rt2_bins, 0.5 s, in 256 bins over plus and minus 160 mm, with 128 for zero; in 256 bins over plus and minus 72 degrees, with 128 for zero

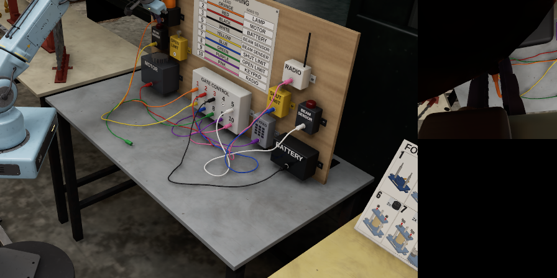R 521 541 339, 31 25 -92, 61 -79 0, 12. Base. Camera 622 -1336 1004, 6 84 -55, 100 -4 5

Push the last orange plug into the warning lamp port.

0 128 128 128 128 128 128 254 128 128 128
